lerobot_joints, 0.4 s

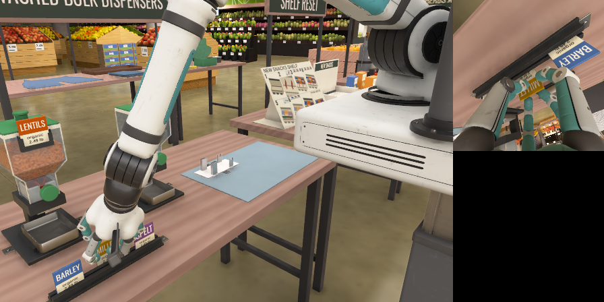R joints -61 55 100 -75 25 125, 438 468 55, 50 5 -87, 86 8 50, 28, tips 0 -12 147, 32 -10 147, 16 22 147, -16 22 147, -32 -10 147. Torso joints 748. Base. Camera -146 694 480, 66 -66 -36, -71 -71 -1
{"j1.pos": -60.9, "j2.pos": 54.7, "j3.pos": 100.0, "j4.pos": -74.7, "j5.pos": 25.1, "j6.pos": 124.7, "grip.pos": 18, "thumb_x.pos": 0.0, "thumb_y.pos": -12.0, "thumb_z.pos": 146.6, "index_x.pos": 31.8, "index_y.pos": -10.4, "index_z.pos": 146.7, "middle_x.pos": 15.7, "middle_y.pos": 21.5, "middle_z.pos": 146.6, "ring_x.pos": -16.0, "ring_y.pos": 21.9, "ring_z.pos": 146.7, "little_x.pos": -32.2, "little_y.pos": -10.2, "little_z.pos": 146.7, "t1.pos": 747.9, "forward.pos": 0.0, "left.pos": 0.0, "turn_left.pos": 0.0}

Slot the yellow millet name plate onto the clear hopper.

{"j1.pos": -60.8, "j2.pos": 55.2, "j3.pos": 99.8, "j4.pos": -75.4, "j5.pos": 25.0, "j6.pos": 125.4, "grip.pos": 15, "thumb_x.pos": 0.0, "thumb_y.pos": -4.6, "thumb_z.pos": 143.2, "index_x.pos": 31.6, "index_y.pos": -10.0, "index_z.pos": 146.0, "middle_x.pos": 13.7, "middle_y.pos": 18.9, "middle_z.pos": 147.1, "ring_x.pos": -13.8, "ring_y.pos": 19.3, "ring_z.pos": 147.1, "little_x.pos": -32.6, "little_y.pos": -10.6, "little_z.pos": 146.6, "t1.pos": 747.9, "forward.pos": 0.2, "left.pos": 0.0, "turn_left.pos": 0.0}
